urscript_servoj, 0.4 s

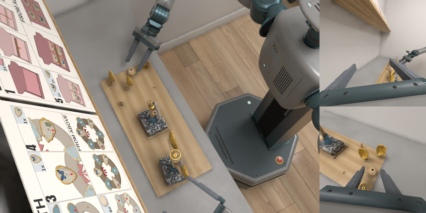R joints 81 79 -103 123 -129 32 35, 585 -367 72, 62 32 -72, 45 -89 0, 61. L joints 25 62 -16 108 -52 39 -41, 632 284 288, 53 -85 -7, -82 -53 23, 128. Torso joints 697. Base. Camera 728 412 1404, -12 -37 -92, -94 35 -1
servoj([1.4171, 1.3853, -1.8054, 2.1440, -2.2469, 0.5654, 0.6136]) # right
rq_move(133) # right
servoj([0.4394, 1.0785, -0.2825, 1.8918, -0.9134, 0.6880, -0.7239]) # left
rq_move(0) # left
set_torso([0.697])
set_base([0.000, 0.000, 0.0000])

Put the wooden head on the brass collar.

servoj([1.3205, 1.3107, -1.7933, 2.0700, -2.3733, 0.5170, 0.7080]) # right
set_base([0.000, 0.000, 0.0001])
